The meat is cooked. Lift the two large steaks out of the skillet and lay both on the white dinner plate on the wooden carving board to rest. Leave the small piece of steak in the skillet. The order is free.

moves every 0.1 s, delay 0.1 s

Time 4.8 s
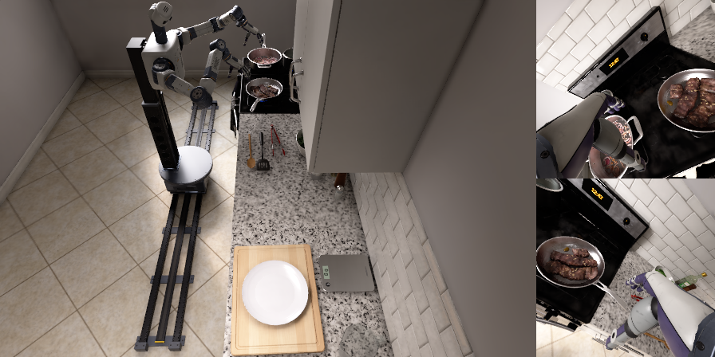C548 R457765696500600500600500502096t515488623i521606624m504606625r487607622l472604602e412755624 L476760789500600500400500498096t515512623i521394624m504394625r487393622l472396602e408752847

hold
Rm500498500
Ri498500500m500481499r500489501l500498501
Ri496500500m500456485r500458494l502476507
Ri495500500m502445462r502436467l506446496
Rm502458456r503449447l507439468
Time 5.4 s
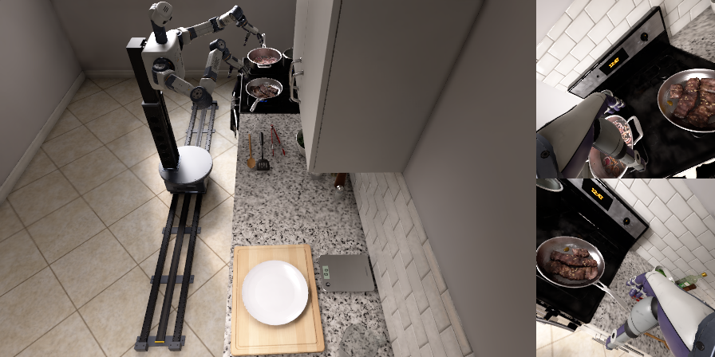C548 R457765696500600500600500502086t515488623i518605624m504573618r487578620l473590608e412755624 L476760789500600500400500498096t515512623i521394624m504394625r487393622l472396602e408752847

Ri498500500m502482468r502476456l504462454
Rl502488463
Rm500499494l500500483
Rm500500496r500501495l501500494
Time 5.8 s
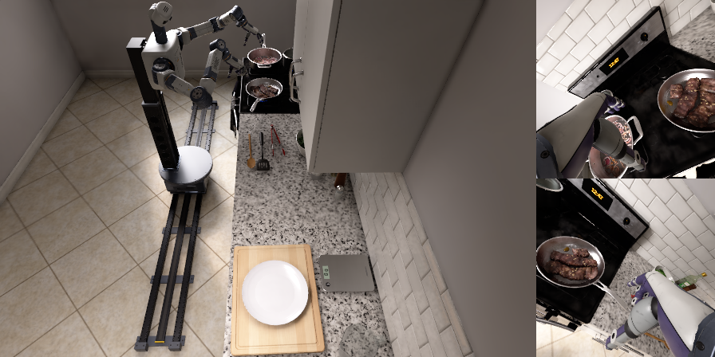C548 R457765696500600500600500502072t515488623i516605624m506544578r490539570l478539563e412755624 L476760789500600500400500498096t515512623i521394624m504394625r487393622l472396602e408752847

Rr500500498 Lm500502500
Rr500500498 Li498500500m500519499r500511501l500502501
Rr500500499 Li496500500m500544485r500542494l502524507
Li495500500m501555462r502564467l506554496
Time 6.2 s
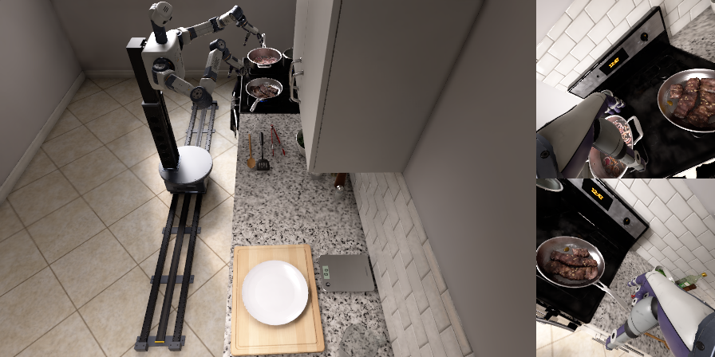C548 R457765696500600500600500502072t515488623i516605624m506544575r490539568l479539559e412755624 L476760789500600500400500498096t515512623i520394624m504406625r488400622l472398603e408752847

Lm502542456r503552448l507561468
Li498500500m502518468r502522455l504538454
Lm501504487r501503476l502512463
Lm501501494l500500483
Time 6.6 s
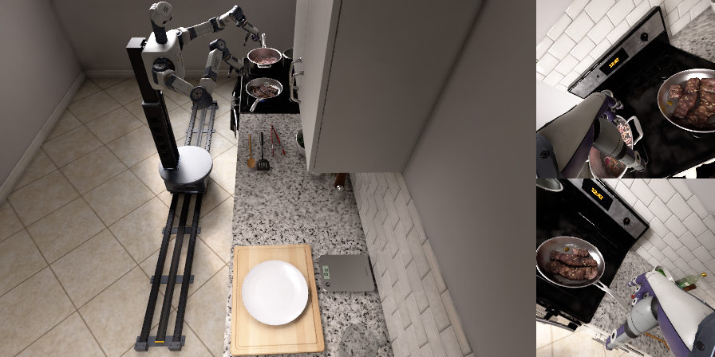C548 R457765696500600500600500502072t515488623i516605624m506544575r490540567l479539559e412755624 L476760789500600500400500498071t515512623i516396624m506456580r490460571l478462570e408752847

Rt500501500i500499500 Lt500499500i500501500m500500496r500501496l501500495
R502502502500499500500t500512501i500489501 L502502502500499500500t500488501i500511501r500500498l500500498
R504505506500498500500i500488501e501498501 L504505504500497500500t500486501i500512501
R509511514500496500500t500513499i499485495e503494504 L508511509500494500500t500486499i500515495
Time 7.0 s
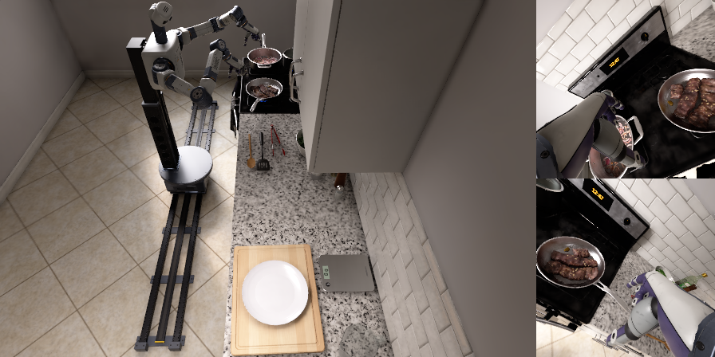C548 R457765696500600500600500503062t515494624i516598625m506544575r490540567l479539559e412755624 L477760790500600500400500497061t515505624i516402625m506456575r490460566l479461560e408752847

R515516522500493500500t500511494i499486488e507499509 L514518514500490500500t500489493i500514488
R521523530500491500500t500510491i500493492 L520525520500486500500t500492492i500507493
R525529535500489500500t500504494i500497493 L524532524500483500500t500497494i500504492
R527531539500488500500t500504493 L526534526500481500500t500496493
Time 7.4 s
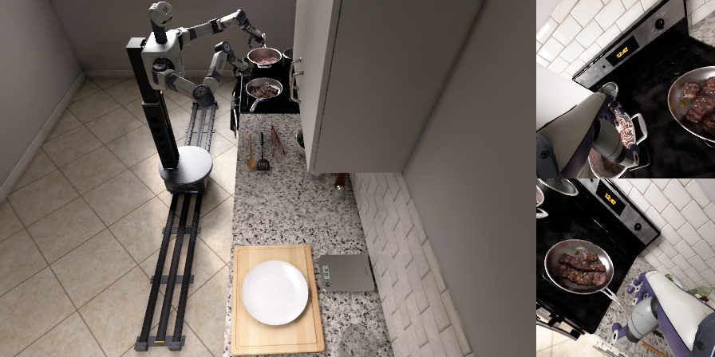C548 R464773705500600500599500512039t515509617i515583615m506544575r490540567l479539559e415756628 L483768796500600500402500482039t515491618i516417616m506456575r490460566l478461560e408755847

R527532540501487499500t500503499i500497499m500500499r500500499 L527535527500480500500t500497499i500502499m500500499
R527531540501487499500t500507499i501494499m500500497r500500497l500501498 L524531525500482499500t500493498i500505500m500500497r500500498l501499498
R526531539501487499500t500500498i500501500m500499500r500500499l500501500 L521527521500485499500t499499497i499500499m500501500r500499500l501500500
R525529537500488499500i500502500m500500501l500500501 L516520516500488499500m500500501r500500501
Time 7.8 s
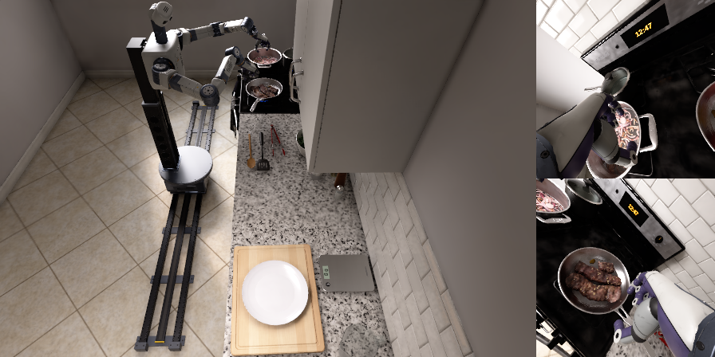C548 R475785721500600500595501530033t515514615i515579613m506544573r490540565l479539558e421761638 L493781806500600500409500458032t515486614i516421613m506456573r490460565l479461559e409760846

R522526533500490499500 L511514511500492500500r500500501l500500501
R517520525500492499500i500501500 L505507505501496500500
R511513516501495499500
R506507508501497500500 L499500500
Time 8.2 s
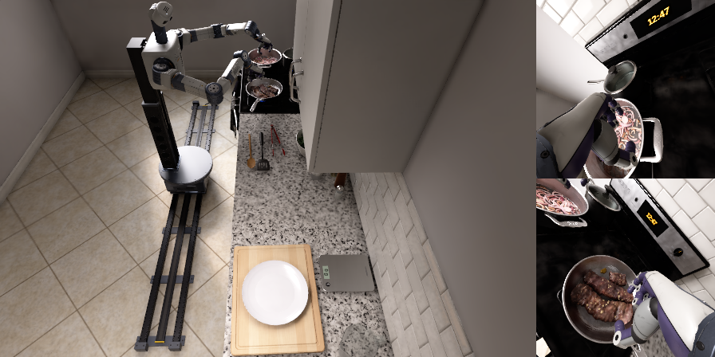C548 R483795734500600499590500543037t515511612i515582613m506544574r490540566l479539560e426766649 L497786810500600500414500449035t515487611i515419612m506456575r490460566l479461560e410762844

hold
hold
R500501500
R500505500t500501500
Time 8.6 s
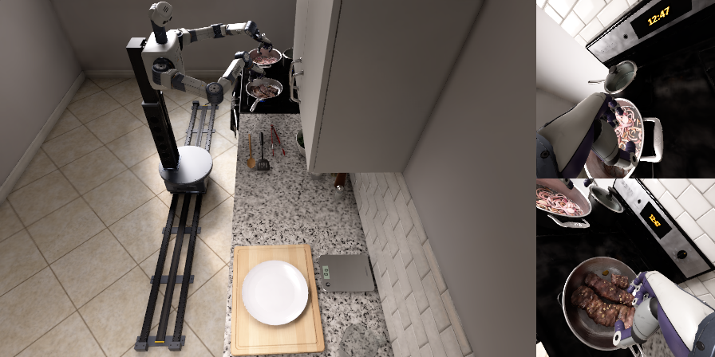C548 R484796735500600500590500544037t515511612i515582613m506544574r490540566l479539560e426766651 L497786810500600500414500449035t515487611i515419612m506456575r490460566l479461560e410762844

R500511500
R501522501500501499500
R501533502
R501542503
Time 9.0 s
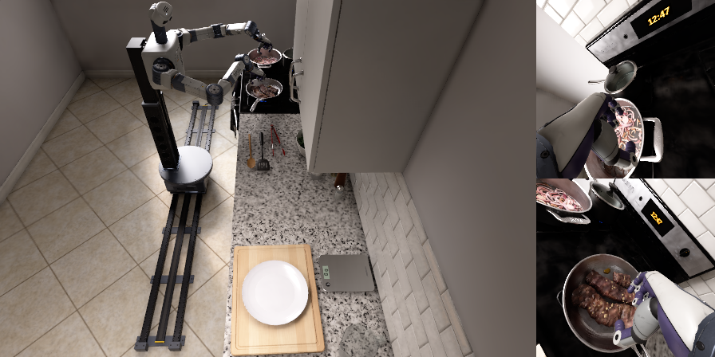C548 R484802735500600500590500543036t515512612i515582613m506544574r490540566l479539560e426769651 L497786810500600500414500449035t515487611i515419612m506456575r490460566l479461560e410762844

R501545502
R500538501e494521501
R500530500
R500521500 L500500500
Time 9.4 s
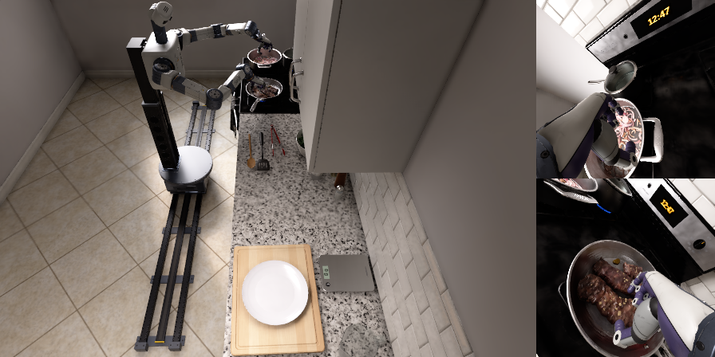C548 R484818736500600500590500543036t515512612i515582613m506544574r490540566l479539560e424777651 L497786810500600500414500449035t515487611i515419612m506456575r490460566l479461560e410762844

R500518500
R500514500
R500513500
Rt500499500
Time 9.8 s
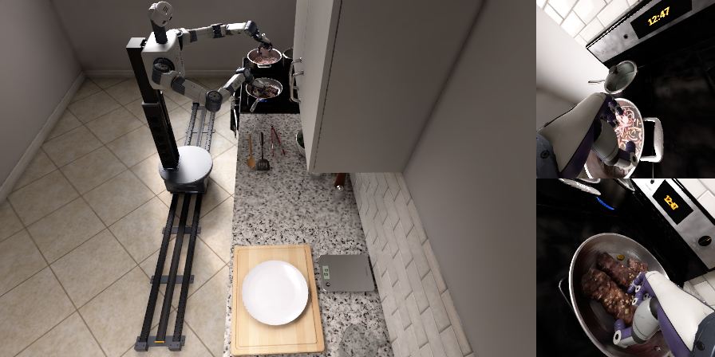C548 R485824736501600501590498543035t515513612i515581613m506544574r490540566l479539560e423780652 L496786810500600500414500449035t515487611i515419612m506456575r490460566l479461560e410762844

R499511499i500501500
hold
Rt500497500
Ri500501501
R499511498t501503495i501495496
R499514498
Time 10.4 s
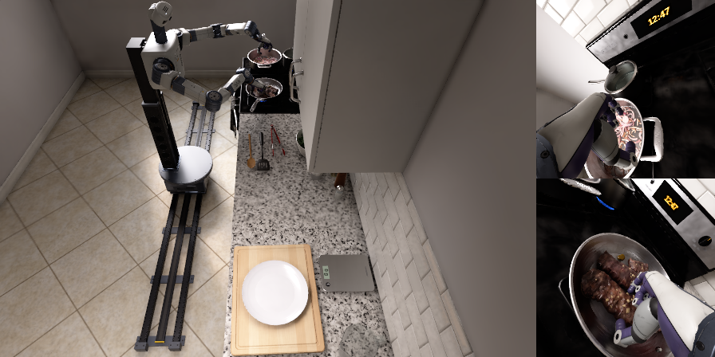C548 R485824736502600501590498543034t515514611i515581612m506544574r490540566l479539560e423780652 L496786810500600500414500449035t515487611i515419612m506456575r490460566l479461560e410762844

R499516498t501503496
R498517498t501503498i501495499
R497517498t501504499
Rt501503500
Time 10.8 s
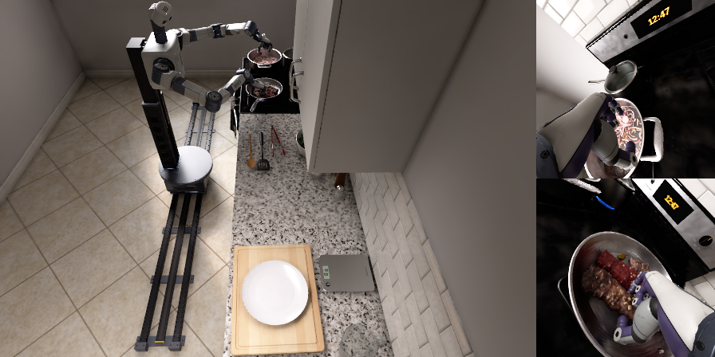C548 R485825736502600501590497544027t515519606i516578607m506544574r490540566l479539560e422781652 L496786810500600500414500449035t515487611i515419612m506456575r490460566l479461560e410762844

Rt501499501
Rt501503499i501494499m500500499r500501499l500500499
Rt502509498i502488497m500500497r500500497l501500497
Rt502515496i503483495
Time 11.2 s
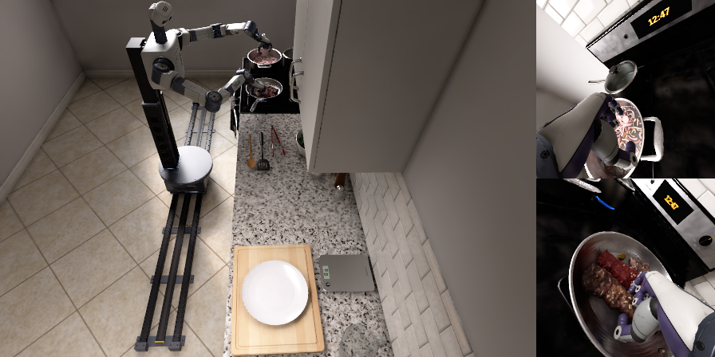C548 R485825736502600501590497543024t516521606i516577606m506544574r490540566l479539560e422781652 L496786810500600500414500449035t515487611i515419612m506456575r490460566l479461560e410762844

Rm500500497r500500497
Rt501512497i502485497m500500497r500500497l501500497
Rt501511497m500500497
Ri502487498m500500497r500500497
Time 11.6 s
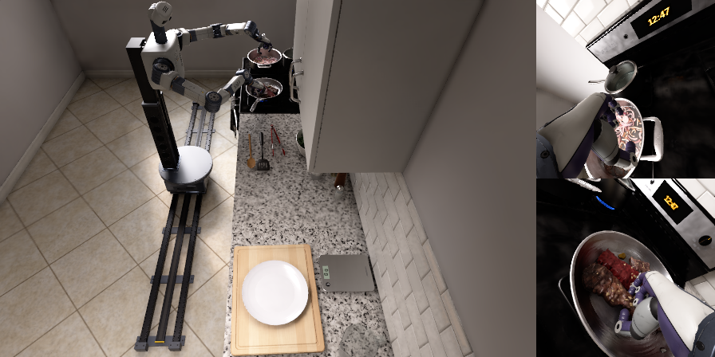C548 R485826736503600502590496543013t517529604i517571604m506544571r490540562l479539556e422782651 L496786810500600500414500449035t515487611i515419612m506456575r490460566l479461560e410762844

Rt501510497i502486497m500500497r500501497l500500498
Rt501510496i502486496m500500497l500500498
Rt501511496i502485496m500500497r500501498l500501498
Rt502511495m501500497r500501498
